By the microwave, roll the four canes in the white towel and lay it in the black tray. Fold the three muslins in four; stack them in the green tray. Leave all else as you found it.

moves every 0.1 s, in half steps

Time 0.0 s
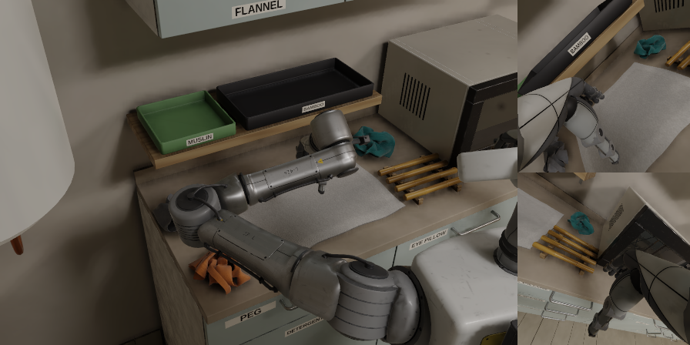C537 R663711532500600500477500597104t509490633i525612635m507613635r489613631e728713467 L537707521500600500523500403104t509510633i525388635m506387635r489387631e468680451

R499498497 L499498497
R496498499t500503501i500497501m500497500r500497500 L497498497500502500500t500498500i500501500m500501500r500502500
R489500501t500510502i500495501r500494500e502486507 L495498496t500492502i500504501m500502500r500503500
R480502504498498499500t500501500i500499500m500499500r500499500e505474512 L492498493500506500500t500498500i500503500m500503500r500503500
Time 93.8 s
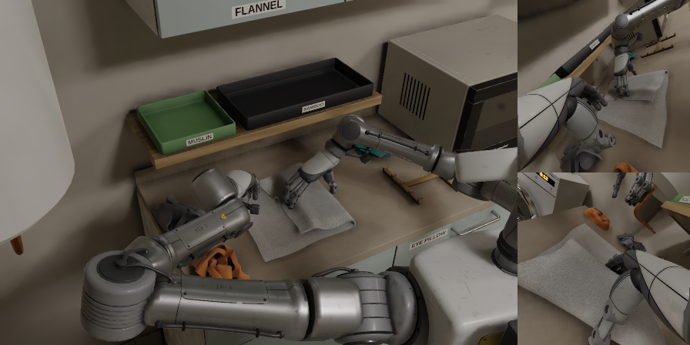C537 R537743539494600497409494458104t508479627i525623629m507624629r489625625e635698507 L492710493508597524470526408059t512487634i525411636m507411635r488411631e449651376

R503504499t500501500r500496502
R504500499t500506503i500496502m500498501r500493504
R507496498t500501501i500499501r500499501
R506494500t500504503i500497503m500496503r500498502
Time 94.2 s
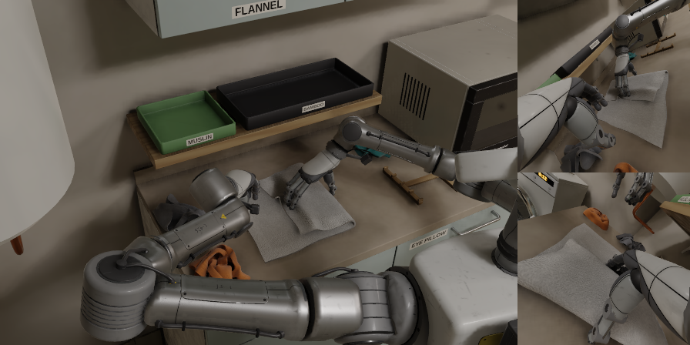C537 R538744539493600497409493459104t508482628i525621629m506622630r489621627e636699506 L492710493508597524470526408059t512487634i525411636m507411635r488411631e449651376

R508494501i500496503m500495503r500497502
R508494501t500501500i500494503m500495503
R510494501t500503501i500493503m500495503r500495503
R510494501t501505503m500496503
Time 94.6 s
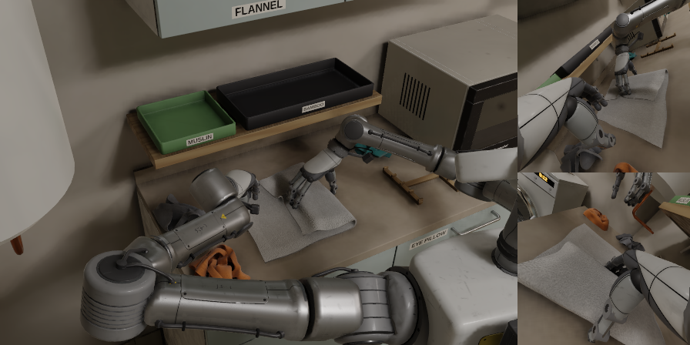C537 R539743540493600497409493459104t508484630i525617633m506617633r489617629e637699507 L492710493508597524470526408059t512487634i525411636m507411635r488411631e449651376

R510494501t500504502i500495502m500495502r500495502
R510496501t501505502i500496502m500496501
R510496503t501506502i500496502m500495501r500495500
R510498503t500504501m500496500r500496500
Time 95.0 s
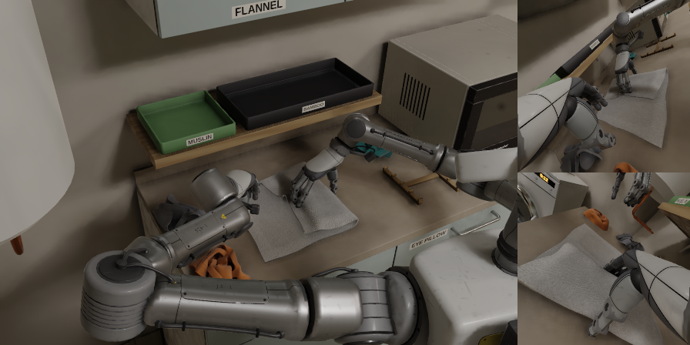C537 R540742540493600497409493459104t509490633i525613635m506612635r489612631e638699507 L492710493508597524470526408059t512487634i525411636m507411635r488411631e449651376

R510498503i500496501m500495500r500495500
R510498501t500502500i500496500m500495500r500496500
R510498501t501504500i500496500m500495500r500494500
R510498501t501506501i500496500m500495500
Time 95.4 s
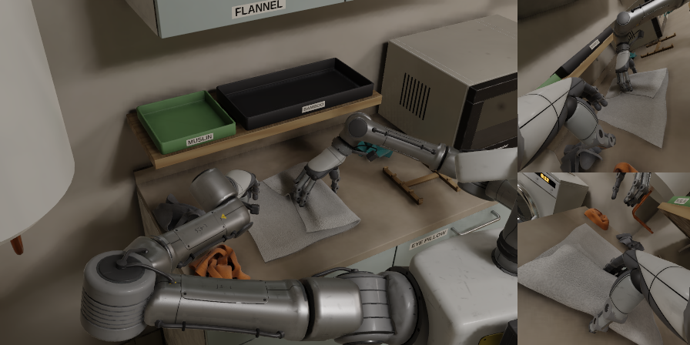C537 R542742541493600497409493459096t510495633i525607635m506606635r489606631e639699507 L492710493508597524470526408059t512487634i525411636m507411635r488411631e449651376

R508498501t501506500i500495500m500495500r500494500
R506498500t501505500i500495500m500495500
Ri500496500
Rt500509501i500495501m500496500r500495500
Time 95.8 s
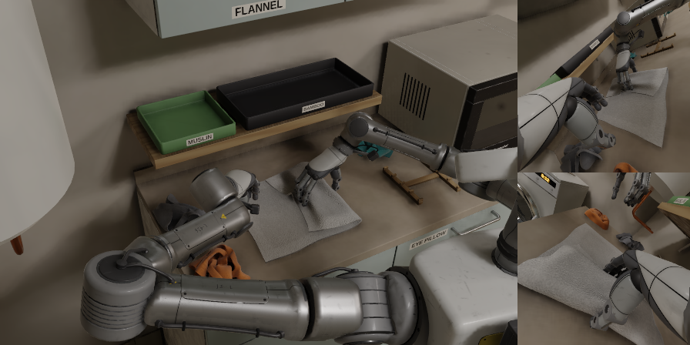C537 R542742541493600497409493459087t510499633i525603635m506602635r489602631e640699507 L492710493508597524470526408059t512487634i525411636m507411635r488411631e449651376

Rt501518501i500490501m500494500r500494500
Rt501520501i500489501m500493500
Rt501517501i500492501m500494500
Rt500516501r500496501
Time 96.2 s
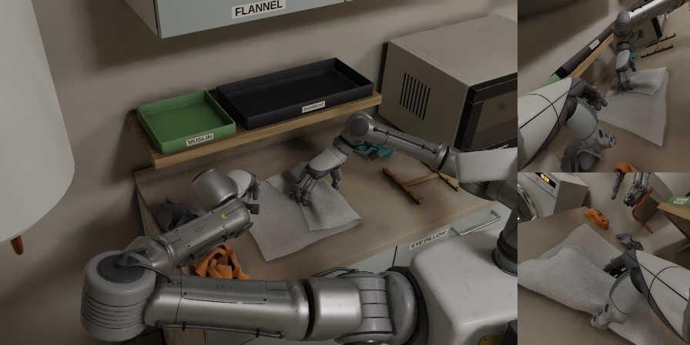C537 R542742541493600497409493459084t510501634i525601636m507601635r489600631e640699507 L492710493508597524470526408059t512487634i525411636m507411635r488411631e449651376

Rt500514501i499494501m500496500
Rt500513500
Rt500513500r500498500
Rt500515500i500492500m500495500
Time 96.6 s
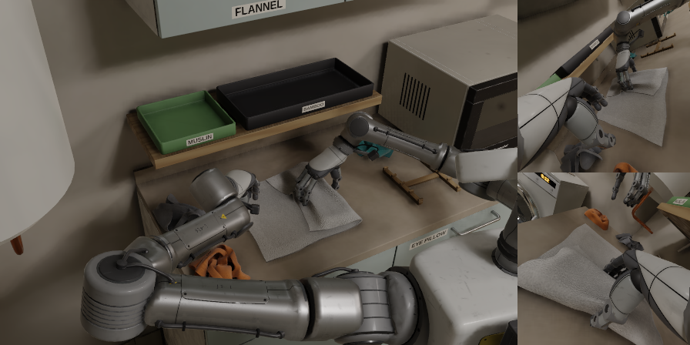C537 R543742541493600497409492459084t511501634i525601636m507601635r489601631e640699507 L492710493508597524470526408059t512487634i525411636m507411635r488411631e449651376

Rt500514501i500493500
Rt501520501i499490501m500493500r500497500
R504500499t501523500i499488501m500492500r500496501
Rt501524500i499487501
R506500500t501524500m500492500
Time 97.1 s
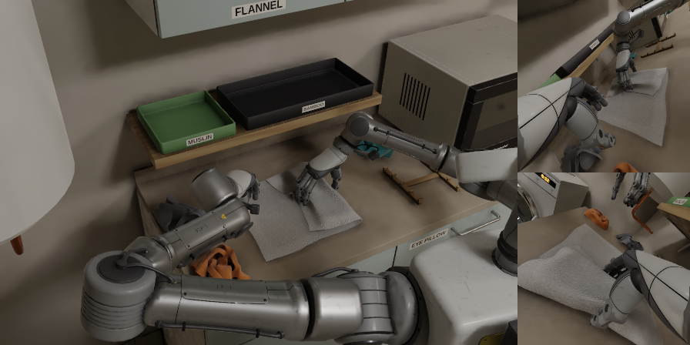C537 R543742542493600497409492459083t511502634i525601636m507601635r489601631e640699507 L492710493508597524470526408059t512487634i525411636m507411635r488411631e449651376

Rt501524500r500497500
R508502501t501524500
R510502501t501524500
R510502501t501523500
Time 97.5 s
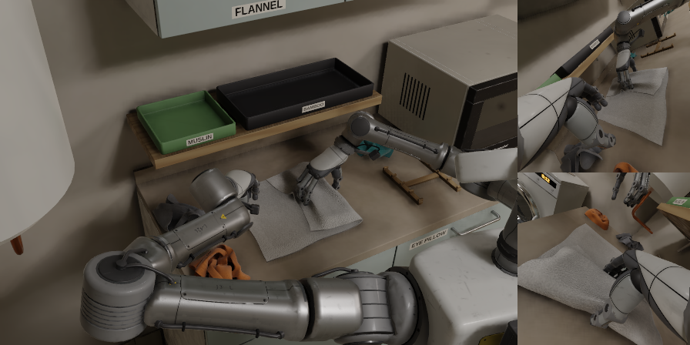C537 R543742542493600497409492459083t511503634i525602636m507601635r489601631e640699507 L492710492508597524470526408059t512487634i525411636m507411635r488411631e449651376

R510502503t501523500
R510502503t501523500
R511502504t501523500
R512502502t501523500
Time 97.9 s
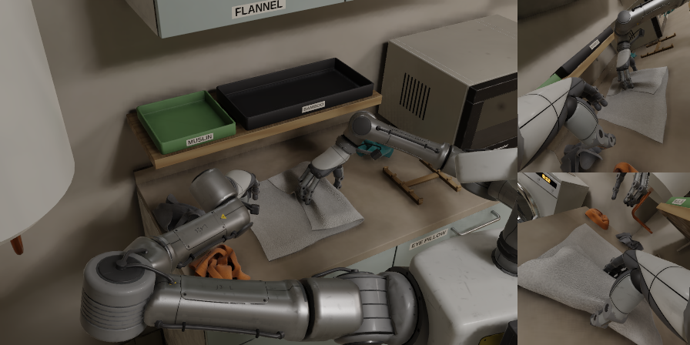C537 R545742543493600497409492459083t511503634i525602636m507601635r489602631e641699508 L492710492508597524470526408059t512487634i525411636m507411635r488411631e449651376

R510502501t501523500
R510502501t501523500
Rt501523500
R508502501t501523500
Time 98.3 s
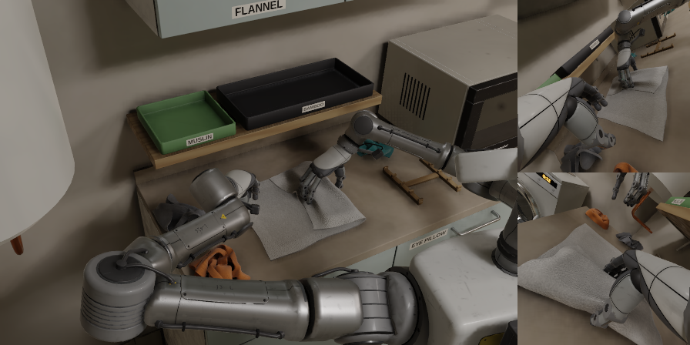C537 R546742543493600497409492459083t511503634i525602636m507601635r489602631e642699508 L492710493508597524470526408059t512487634i525411636m507411635r488411631e449651376

Rt501523500
R506502500t501523500
R506502500t501523500
Rt501523500
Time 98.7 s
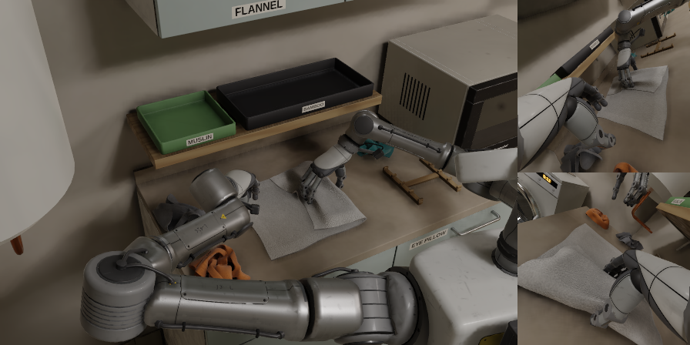C537 R546742543493600497409492459083t511503634i525602636m507601635r489602631e642699508 L492710493508597524470526408059t512487634i525411636m507411635r488411631e449651376

Rt501523500
Rt501523500
Rt501523500
R504502499501500498500t501521500i499488501
R503500499502500494500t501517500i499490501m500493500
R501498496503500490500t500514500i499492500m500494500r500497500
R499494496506500487500t500511500i500493500m500495500r500498500
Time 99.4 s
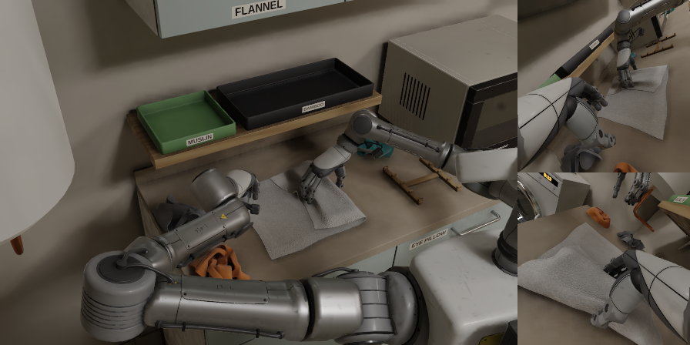C537 R546742543496600498409495459083t511502634i525602636m507602635r489602631e641698508 L492710493508597524470526408059t512487634i525411636m507411635r488411631e449651376

R497492495507500483500t500510501
R496490494508500482500t500509501i500494501
R494490494509500480500t500509501i500495501m500496500
R496490494508500482500t500509500r500498501
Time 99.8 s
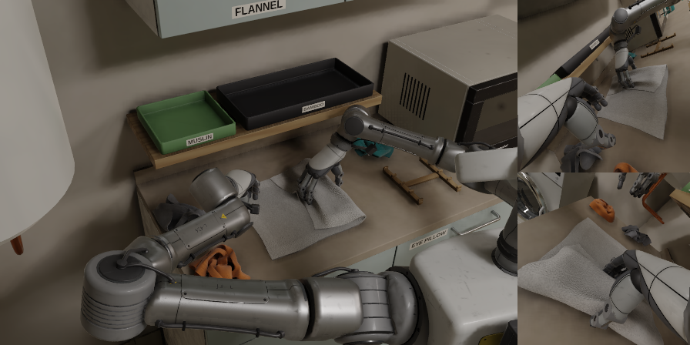C537 R545740543508600504409509459084t510501634i525601635m507601635r489601631e637693508 L492710493508597524470526408059t512487634i525411636m507411635r488411631e449651376

R496490494509500484500t500509500
R496492494507500485500t500508500i500496500
R497494495507500485500t500507500
R497494495506500487500t500507501
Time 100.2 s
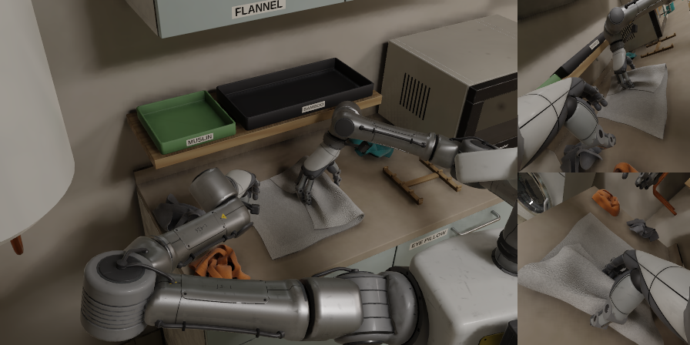C537 R545739543518598508411519460083t511502634i525601635m507601635r489600632e632689508 L492710493508597524470526408059t512487634i525411636m507411635r488411631e449651376

R497496495506500489500t500507501m500496500
R497498495503500490500t500507501
R497498495503500490500t500507500
R499498496504500493500t500507500
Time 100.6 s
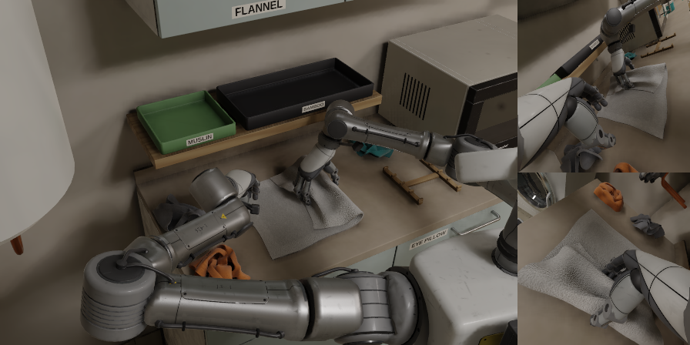C537 R544738542526596512413528461081t511502634i525600635m507600635r489599632e628687507 L492710493508597524470526408059t512487634i525411636m507411635r488411631e449651376

R499498496504498495500t500507500
R499500496501498496500t500507500
R497500495501500496500t500507500i500496500
R497500495t500507500m500497500
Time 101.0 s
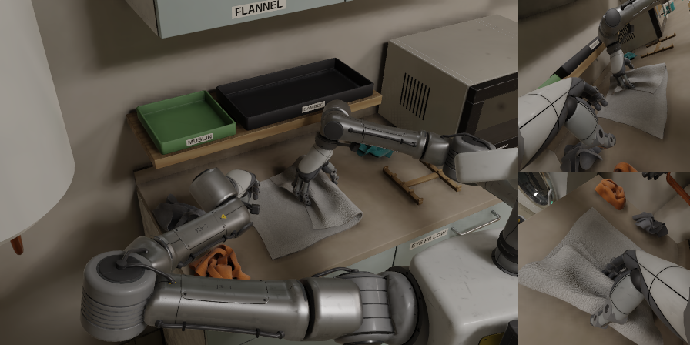C537 R543738542528595513414531461081t511503634i525599635m507599635r489599632e626686507 L492710493508597524470526408059t512487634i525411636m507411635r488411631e449651376

R497500495m500497500
R497502495t500508501i500497501m500497500
R497502495t501509501
hold
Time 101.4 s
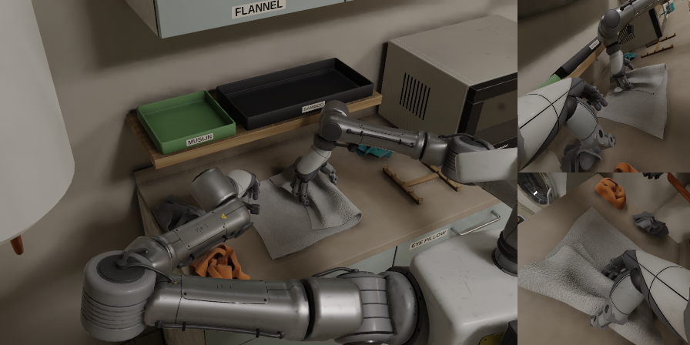C537 R542738541529595514414532461080t511501634i525597636m507597635r489599632e625686507 L492710493508597524470526408059t512487634i525411636m507411635r488411631e449651376

R499502497t501510501m500498500
Rt501510501
Rt501510501
Rt501510501i499498500
Rt501510500
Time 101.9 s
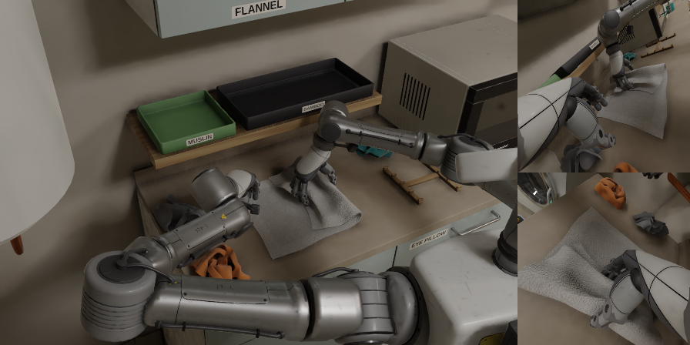C537 R542738541529595514414532461080t510501634i525597636m507597635r489599632e625686506 L492710493508597524470526408059t512487634i525411636m507411635r488411631e449651376

Rt501512500i499497500m500498500
Rt501518500i500494500m500496500r500499500
Rt501522500i500491500m500495500
Rt501522500
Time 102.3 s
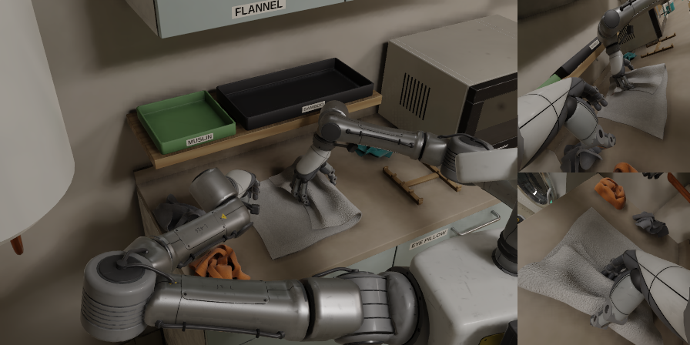C537 R542738541529595514414532461078t511502633i525596636m507596635r489599632e625686506 L492710493508597524470526408059t512487634i525411636m507411635r488411631e449651376

Rt501522500m500495500r500499500
Rt501521500i499491500
Rt501521500m500494500r500499500
Rt501521499r500498500
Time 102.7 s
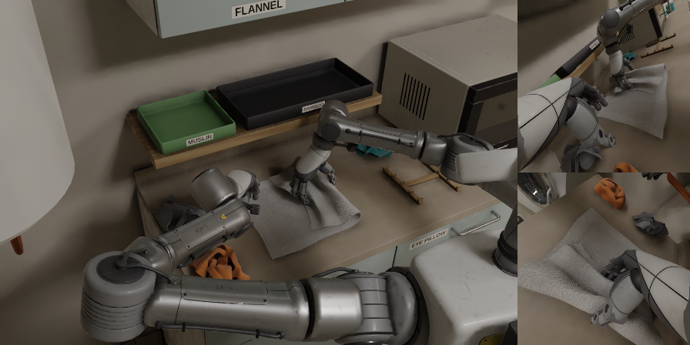C537 R542737541529595514414532461075t511504634i525595636m507596635r489598632e624685506 L492710492508597524470526408059t512487634i525411636m507411635r488411631e449651376

Rt501521499
R503506497t501521499
Rt501518499i499490500m500493500r500498500
Rt500515498i500489499m500492499
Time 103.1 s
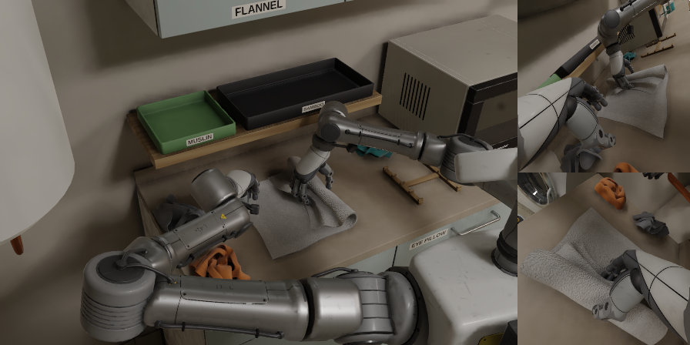C537 R542738541529595514414532461059t513516634i524591636m507592635r489596632e625686506 L492710493508597524470526408059t512487634i525411636m507411635r488411631e449651376

Rt501515498 L503498497
R504500499501500498500t501515498i500489499m500492499r500498500
Rt501516498
Rt501516498i499489499
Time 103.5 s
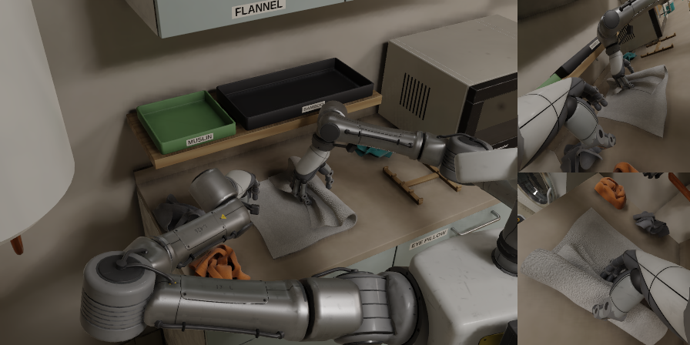C537 R542738541530595514414533461057t513517634i525589636m507589635r489594632e624686506 L492710492508597524470526408059t512487634i525411636m507411635r488411631e449651376

Rt501516498m499492500r500498500
Rt501517498
Rt501517497
Rt501517497i500489499m500492499r500498500
Rt501517497
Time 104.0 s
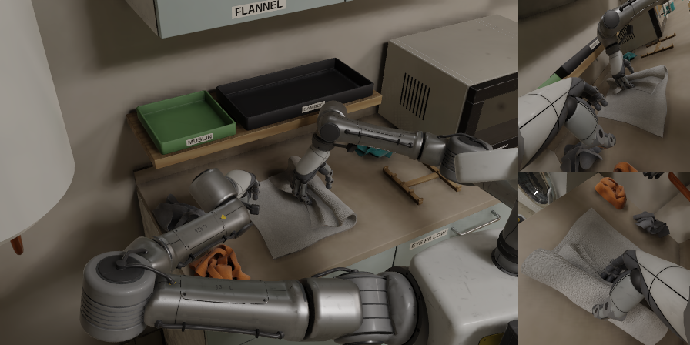C537 R542738541530594514414533461056t513517634i524588635m506589635r489592632e624686506 L492710492508597524470526408059t512487634i525411636m507411635r488411631e449651376

Rt501516498
Rt501515498i499490499r500498500
Rt501514498
Rt501514498i499491499m499493499
Rt501513498
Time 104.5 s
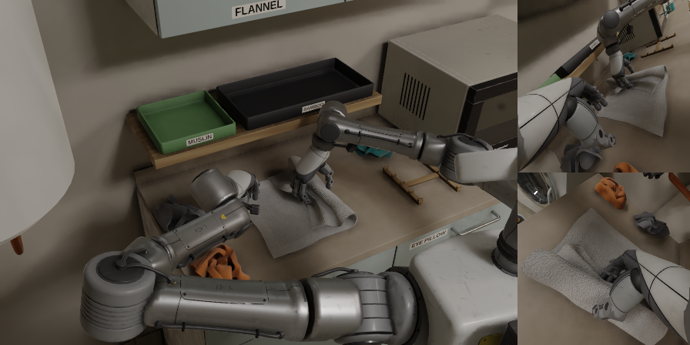C537 R542738541530594514414533461056t513516634i525588635m507588635r489591632e624686506 L492710492508597524470526408059t512487634i525411636m507411635r488411631e449651376

Rt501513498r500498499
Rt501514498
Rt501514498
Rt501515498r500498500
Rt501515498
Rt501515498
Rt501515498
Rt501515498
Rt501515498
Rt501515498
Rt501515498
Rt501515498
Rt501515498
Rt501515498r500498500
R503500499t501518497i500490499m500493499
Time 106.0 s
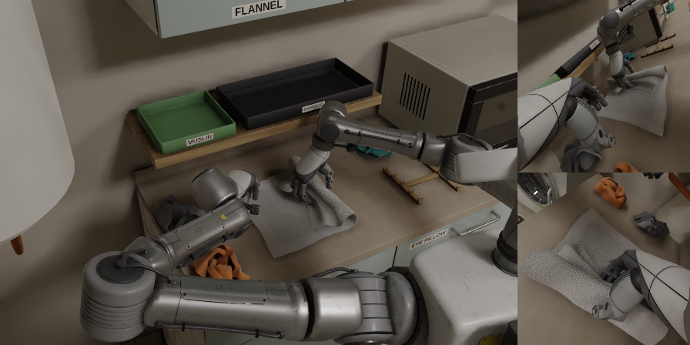C537 R542738541530594514414533461056t513516634i524588635m506588635r489589631e624686506 L492710492508597524470526408059t512487634i525411636m507411635r488411631e449651376

R503500499501500496500t501518497
R501500496502500492500t501518497r500498500
R499500496505500491500t501518497i499489499
R497502495506500489500t501518497m500492499r500498500
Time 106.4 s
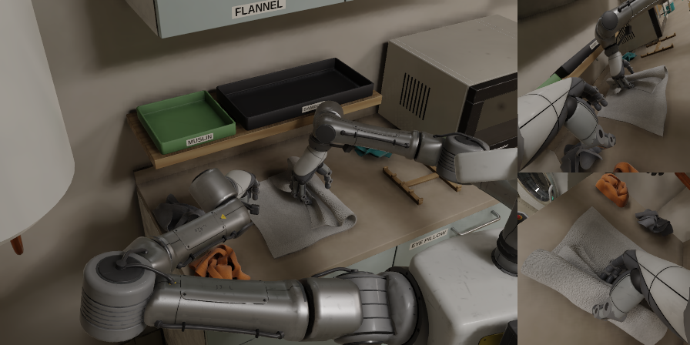C537 R541738541534593516416538462054t513517634i525587635m507587635r489588631e622684506 L492710492508597524470526408059t512487634i525411636m507411635r488411631e449651376

R496502494507498485500t501518497r500498500
R496502494505498485500t501518497r500498500
R496502494507500485500t501518497i500490499r500498500
R497502495507500483500t501518497r500498500
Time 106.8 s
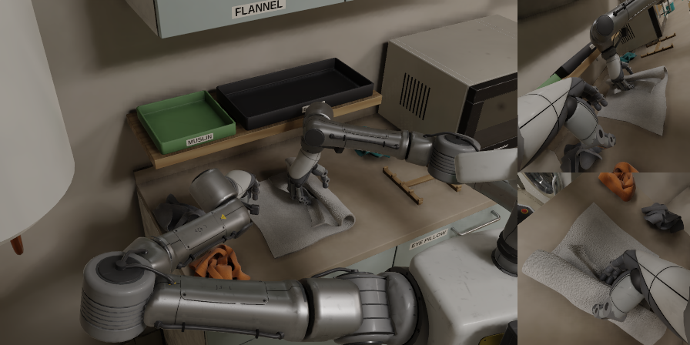C537 R539737540543588520420548463050t513518634i524583635m507584635r489586631e615682503 L492710492508597524470526408059t512487634i525411636m507411635r488411631e449651376

R497504497507500483500t501518497m500494499r500498500
R497504497508500482500t501518498i500492499r500498500
R497504495508500482500t501518498i500492499m500495500r500498500
R497506495508500482500t501517497i499492499m500495500r500498500
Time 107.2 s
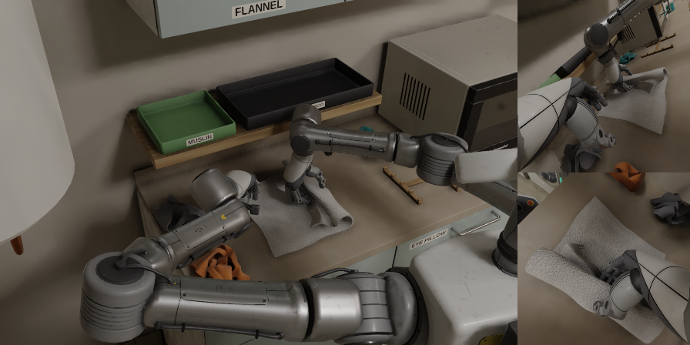C537 R538737539552582524426558465042t514522634i525580635m507580634r489584631e607679499 L492710492508597524470526408059t512487634i525411636m507411635r488411631e449651376

R497506495508500482500t501516497i499492499m500496500r500498500
R499506496507500485500t501516497m500496500r500498500e457490470
R503504497506500489500t501516497m500496500r500498500
Rt501516497i500493499m500496500r500498500
